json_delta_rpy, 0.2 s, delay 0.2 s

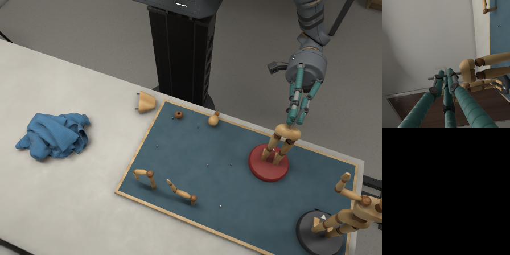R 363 489 289, 100 0 2, 2 -50 -87, 12. Base. Camera 800 379 891, -46 -17 -87, -36 93 1

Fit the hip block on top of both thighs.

{"arm": {"position": {"x": 0.2, "y": -0.3, "z": -4.9}, "rotation": {"roll": 0.2, "pitch": -0.6, "yaw": 0.0}, "grip": 0.00}}
